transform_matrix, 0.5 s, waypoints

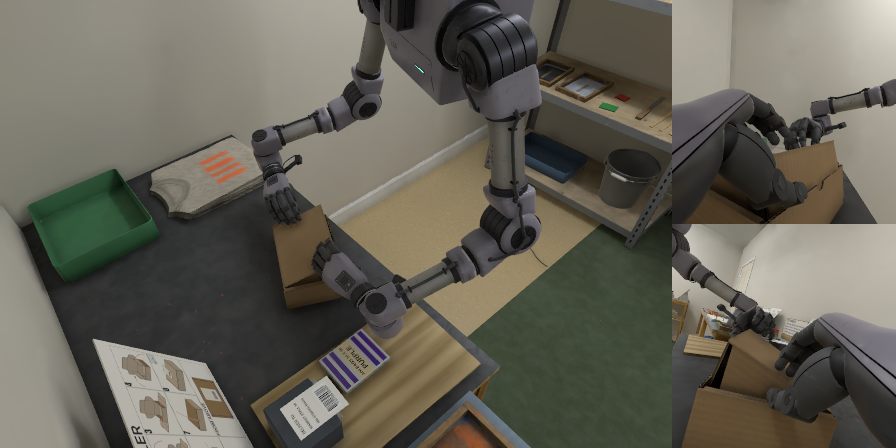R 346 -100 101, -19 70 -69, 29 71 64, 24, tips 17 30 123, 22 69 125, 5 70 125, -12 65 121, -32 65 109. L 293 91 124, -10 -89 -44, -58 41 -70, 56, tips 15 -12 124, 24 -83 125, 5 -83 125, -14 -80 122, -35 -82 109. Base. Camera 503 819 978, -20 -68 -70, -94 33 -6
right matrix: -0.940 0.286 -0.186 0.346 0.077 0.709 0.701 -0.100 0.332 0.644 -0.689 0.101; gripper: 0.024; thumb: 0.017 0.030 0.123; index: 0.022 0.069 0.125; middle: 0.005 0.070 0.125; ring: -0.012 0.065 0.121; little: -0.032 0.065 0.109
left matrix: -0.808 -0.581 -0.100 0.293 -0.186 0.412 -0.892 0.091 0.560 -0.702 -0.440 0.124; gripper: 0.056; thumb: 0.015 -0.012 0.124; index: 0.024 -0.083 0.125; middle: 0.005 -0.083 0.125; ring: -0.014 -0.080 0.122; little: -0.035 -0.082 0.109
base: 0.000 0.000 0.000

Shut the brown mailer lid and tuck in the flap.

right matrix: -0.970 0.202 -0.136 0.339 0.104 0.849 0.518 -0.106 0.220 0.488 -0.845 0.094; gripper: 0.037; thumb: 0.017 0.021 0.124; index: 0.024 0.076 0.125; middle: 0.005 0.077 0.125; ring: -0.013 0.074 0.122; little: -0.034 0.074 0.109
left matrix: -0.784 -0.609 -0.119 0.292 -0.214 0.445 -0.870 0.154 0.583 -0.656 -0.479 0.182; gripper: 0.043; thumb: 0.015 -0.019 0.124; index: 0.023 -0.074 0.126; middle: 0.005 -0.075 0.125; ring: -0.013 -0.073 0.122; little: -0.034 -0.074 0.109
